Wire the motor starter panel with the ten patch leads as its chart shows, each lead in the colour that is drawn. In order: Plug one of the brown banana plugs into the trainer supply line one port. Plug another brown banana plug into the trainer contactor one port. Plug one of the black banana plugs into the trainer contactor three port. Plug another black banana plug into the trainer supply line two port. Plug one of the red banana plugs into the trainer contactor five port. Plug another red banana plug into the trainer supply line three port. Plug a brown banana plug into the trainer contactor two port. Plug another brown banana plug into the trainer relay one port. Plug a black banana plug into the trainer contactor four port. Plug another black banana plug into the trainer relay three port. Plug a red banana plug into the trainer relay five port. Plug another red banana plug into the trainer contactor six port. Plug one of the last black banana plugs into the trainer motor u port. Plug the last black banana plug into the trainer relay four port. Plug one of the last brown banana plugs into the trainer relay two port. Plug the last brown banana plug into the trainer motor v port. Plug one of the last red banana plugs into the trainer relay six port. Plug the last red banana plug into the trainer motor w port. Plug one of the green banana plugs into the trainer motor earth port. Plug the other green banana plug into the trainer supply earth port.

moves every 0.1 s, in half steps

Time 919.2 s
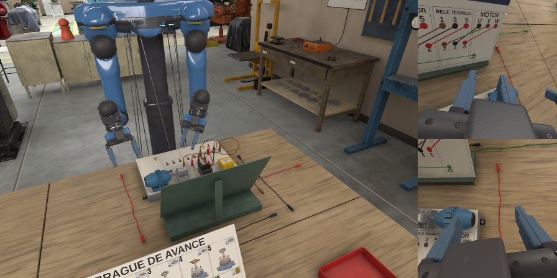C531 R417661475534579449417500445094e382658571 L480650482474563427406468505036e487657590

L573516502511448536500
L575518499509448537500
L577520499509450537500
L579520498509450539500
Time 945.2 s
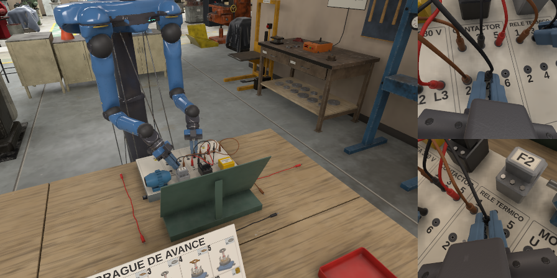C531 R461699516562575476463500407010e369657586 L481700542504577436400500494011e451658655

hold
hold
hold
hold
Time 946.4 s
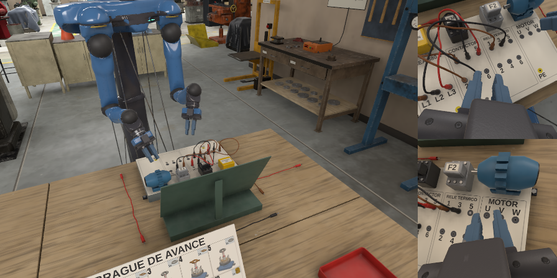C531 R435683507547577457422513439021e364656596 L476670545487578439402501522021e453657650

R427486457513564488500 L511442422501540498500
R434488459512562484500 L514466425504534499500
R441490461513560480500 L513484438504528499500
R452492462512560476500 L509492454502520499500
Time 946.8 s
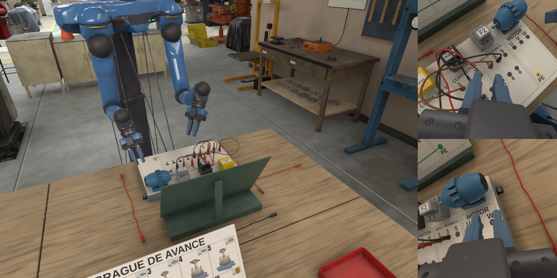C531 R421681498534577446406530483021e365655599 L479663529473579446411501545021e463652628

R461494459511558472500 L506494469501514502500
R473496456511554468500 L502496487
R484500451510552464500 L501500498
R495504445512548461500
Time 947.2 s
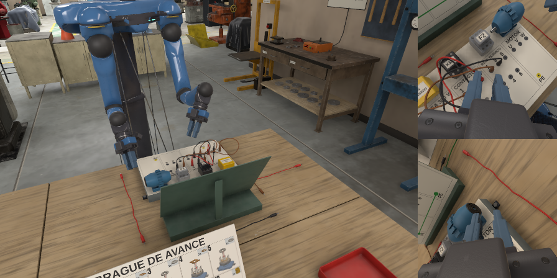C531 R416680488530574440419553524021e368656596 L479663526470579447413500549021e466649623

R502504443513546459500
R508504441514544456500
R513506438514542454500
R517506437516542454500
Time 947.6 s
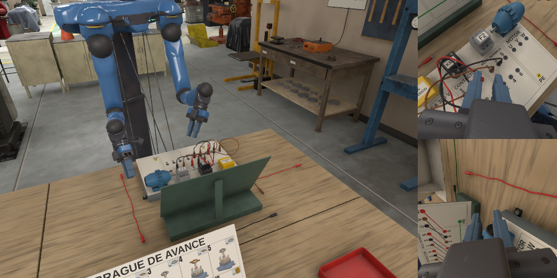C531 R418682474534570437454571553021e373657587 L479663526470579447413500549021e466649623

R518506439518540453500
R518508439518540453500
R518510439518540453500
R516510441518540453500
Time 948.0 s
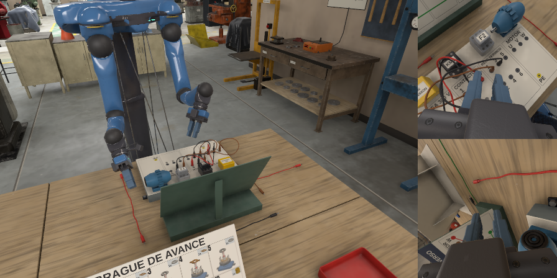C531 R422684460539565435500571571021e376657575 L479663526470579447413500549021e466649623

R515512446520540455500 L500498500
R514514448520540455500
R513516451520540455500
R511520453523540456500 L500500500
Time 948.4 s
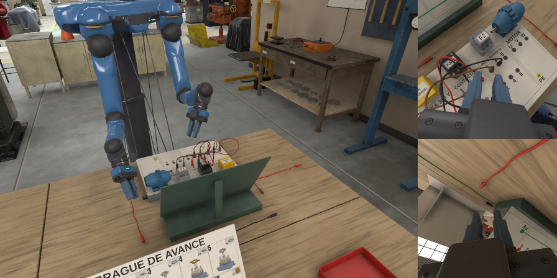C531 R425687448541562433545551574021e379656566 L479663526470579447413500549021e466649623

R511522453523542458500
R512526455523542458500
R511530459523540458500
R510532464520538461500
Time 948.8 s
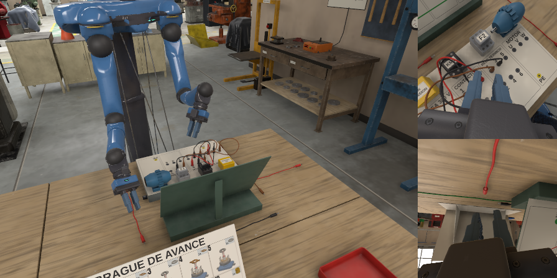C531 R428694438539561431578518560021e382654556 L479663526470579447413500549021e466649623

R510532470518532468500
R510534476514524477500
R508528483508514485500
R504514493503506495500
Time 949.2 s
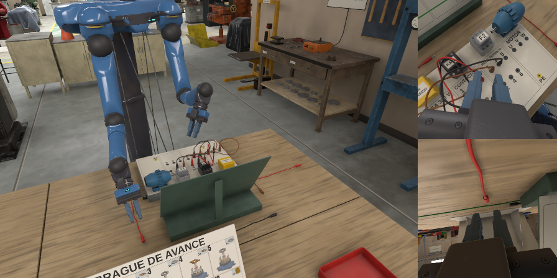C531 R430701433538561430588499548021e384652550 L479663526470579447413500549021e466649623

R500502500500502500500
hold
hold
hold
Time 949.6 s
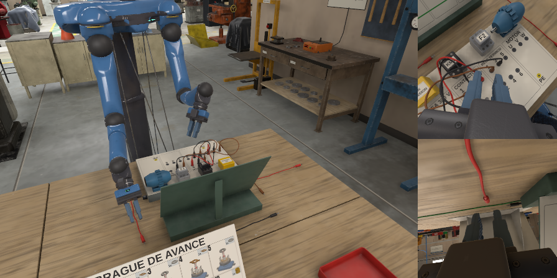C531 R430701433538561430588500547021e384652550 L479663526470579447413500549021e466649623

R504506493500500500515 L500500500500500500540
R510514483 L500500500500500500540
R516522468502498501500 L500500500500500500540
R521530458 L500500500500500500540
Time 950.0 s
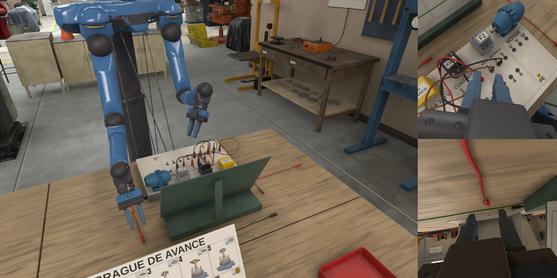C531 R432704428538562431588500548036e386649544 L479663526470579447413500549029e466649623

R523530458500498500500 L500500500500500500540
R520526463 L500500500500500500540
R514516475 L500498500500500500540
R506510486 L498498501500500500533
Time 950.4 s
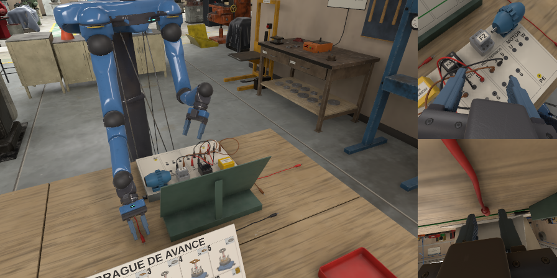C531 R436710421538561431587500549036e391642532 L479663526470579447413500549076e466649623

R503506495
R500504500
R500504500
R500504500
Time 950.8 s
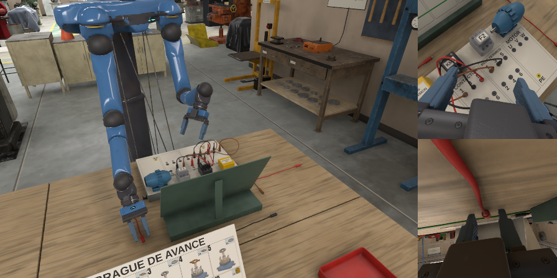C531 R437711420538561431587500548036e392640529 L479663526470579447413500549094e466649623

hold
hold
R499502502502500501464
R497502503
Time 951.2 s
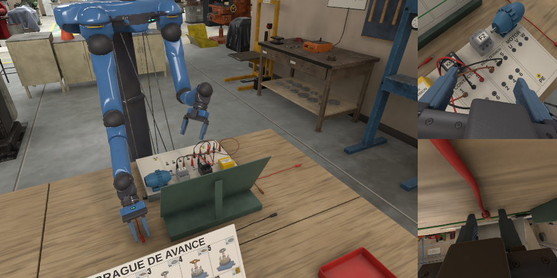C531 R437711420538562431587500549036e392640529 L479663526470579447413500549094e466649623

hold
hold
hold
hold
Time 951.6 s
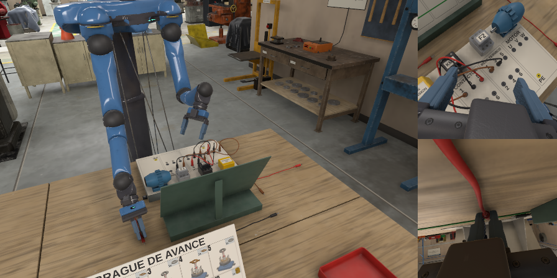C531 R436711421538562432587500548010e392640529 L479663526470579447413500549094e466649623

L502500499
R500498500
R501486502
R501466502498500501500
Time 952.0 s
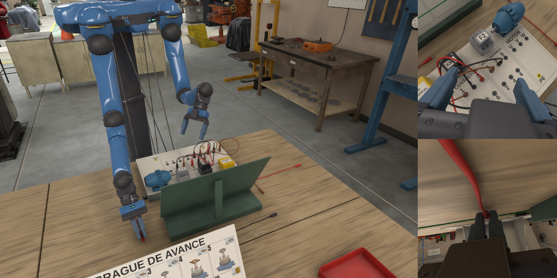C531 R436709421538562432587500548010e391641531 L479663526470579447413500549094e466649623

R501438496493494504500
R503414489488488508500
R509398472479480514500
R515390458471474521500
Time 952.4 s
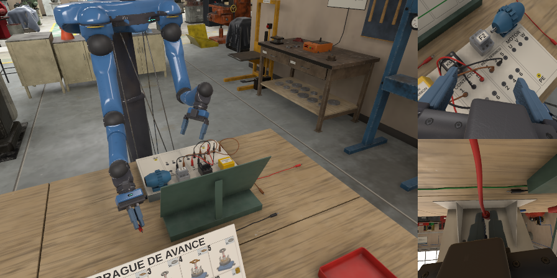C531 R438689417541557429580515558010e390644534 L479663526470579447413500549094e466649623

R518386455467472522500
R520386461469474522500
R521382471470474519500
R520378484472476519500
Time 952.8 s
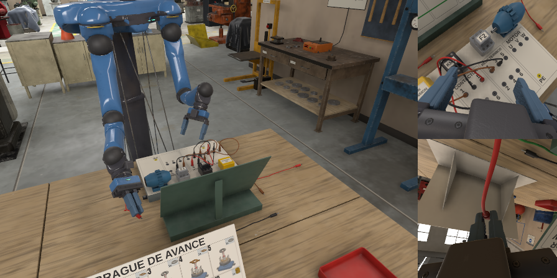C531 R442664409547547425563541566010e391641530 L479663526470579447413500549094e466649623

R516376497471478517500
R514376506473478516500
R511380516477480515500
R509382524477480515500
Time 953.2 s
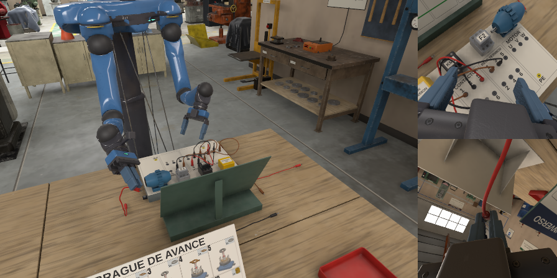C531 R445636411554539425546561564010e391639528 L479663526470579447413500549094e466649623

R508386535477480513500
R506386544479482512500
R505390555479482512500
R508396564481482512500
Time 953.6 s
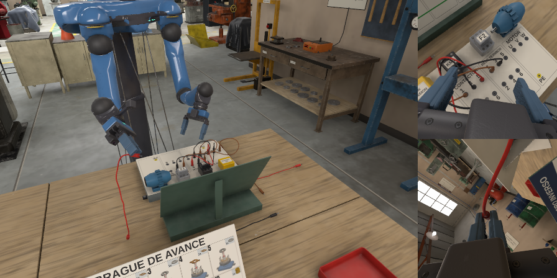C531 R446611422560532427530576558010e391639527 L479663526470579447413500549094e466649623

R510404572482482511500
R513408580482480511500
R514416585482480511500
R518422593484480511500
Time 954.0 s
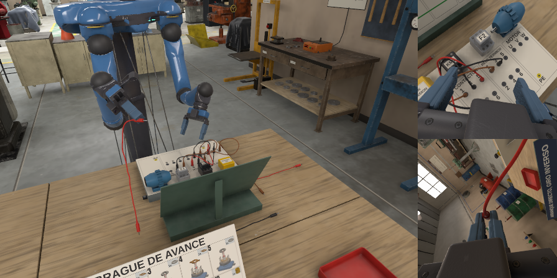C531 R449592440568528432515585550010e393638527 L479663526470579447413500549094e466649623

R525432599486478510500
R528440604488474510500
R533446607490472507500
R538452610492472507500
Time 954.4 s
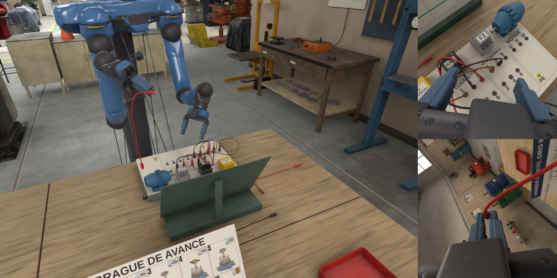C531 R455579464578527443500590543010e397637526 L479663526470579447413500549094e466649623

R541460613493470506500
R546468616497468505500
R550472615500464506500
R554476615500462506500
